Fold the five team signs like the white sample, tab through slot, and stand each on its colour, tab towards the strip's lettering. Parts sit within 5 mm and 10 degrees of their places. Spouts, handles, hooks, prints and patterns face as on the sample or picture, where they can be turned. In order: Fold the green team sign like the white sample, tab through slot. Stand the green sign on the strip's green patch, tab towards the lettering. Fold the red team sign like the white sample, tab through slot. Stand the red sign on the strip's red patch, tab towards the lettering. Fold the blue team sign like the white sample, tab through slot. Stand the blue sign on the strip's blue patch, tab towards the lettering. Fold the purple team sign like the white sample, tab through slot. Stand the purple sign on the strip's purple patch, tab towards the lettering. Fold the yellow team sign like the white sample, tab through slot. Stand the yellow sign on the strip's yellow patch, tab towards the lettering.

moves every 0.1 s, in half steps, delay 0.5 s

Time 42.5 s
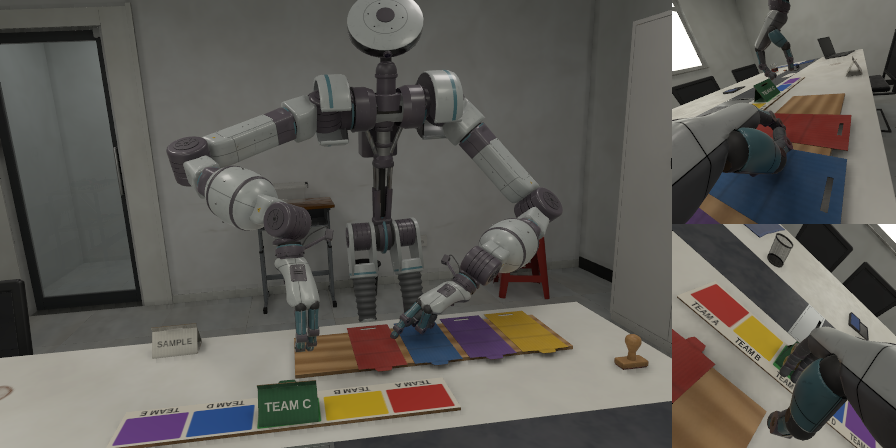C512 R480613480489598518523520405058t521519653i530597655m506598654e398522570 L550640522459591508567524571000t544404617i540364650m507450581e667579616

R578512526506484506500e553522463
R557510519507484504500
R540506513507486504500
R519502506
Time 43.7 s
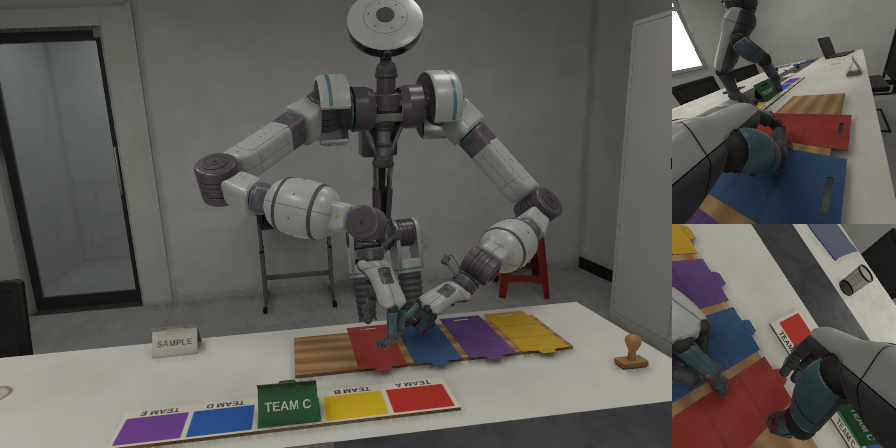C512 R520619494474593525544534417058t521519653i530597655m506598654e421533551 L549640522459591508567524571000t544404617i540364650m507450581e667579616

hold
R515514488497494497500 L500506500
R531532477493488496500 L500514500
R535546476493486496500 L499518502
R530548485492488493500 L500516500
R518546496492494493500 L502518501
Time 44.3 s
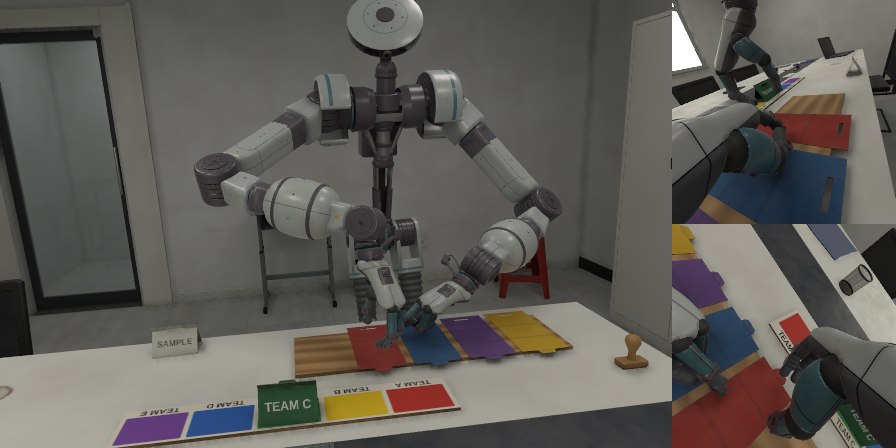C512 R519619493474593525544534417058t521519653i530597655m506598654e421533551 L550640522459591508567524571000t544404617i540364650m507450581e667579616

R509542503491498495500e501520509 L501520503
R502534507491500495500e494514511 L501518503
R500526506492500493500 L501520503
R498516506494500494500 Li498503502
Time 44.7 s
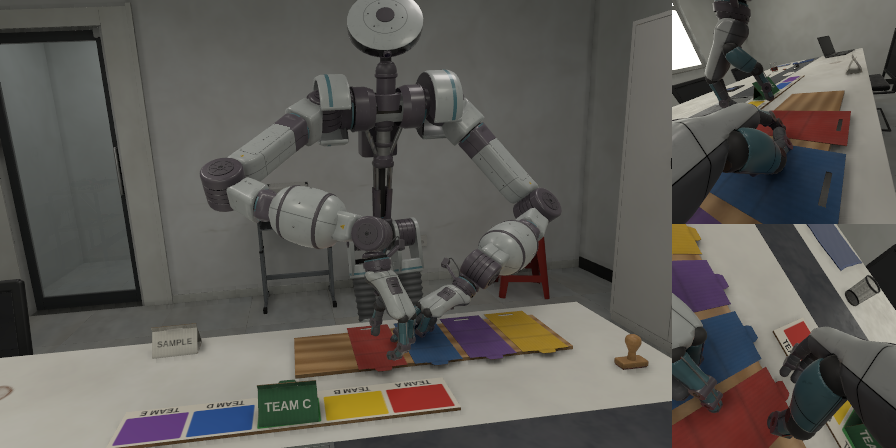C512 R525626489475595519551530420058t521519653i530597655m506598654e425536550 L550643523459591508567524571000t544404617i540364650m507450581e666579616

R498512506495500496500 L499514502
R497506508500500500500 Li497506503
R499504508507500504500 Li496507503
R501500503517500512500 L500510500
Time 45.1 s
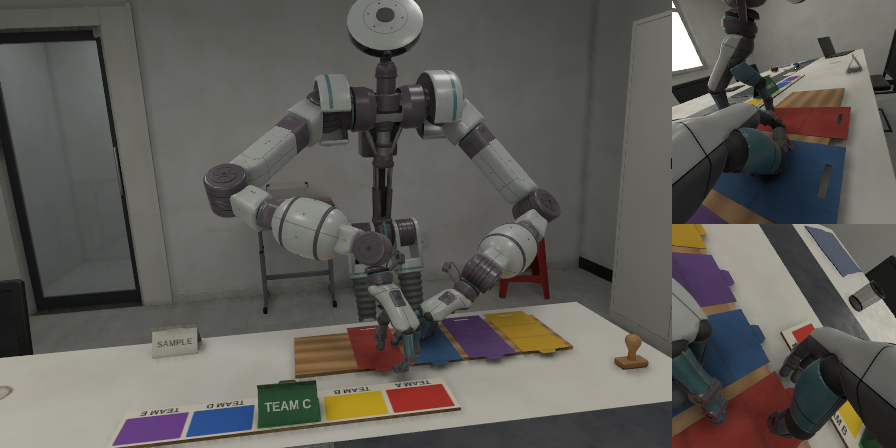C512 R527634490479597513554523419058t521519653i530597655m506598654e426541551 L550646523458591507566525571000t544404617i542361648m507450581e666580617

R505498497525500519500i500498500 Li496509504
R506492496529500520500 L501510498504500495500i496510504
R506486496526500517500 Li496511504
R502478501517498512500i501497500 Li495511504
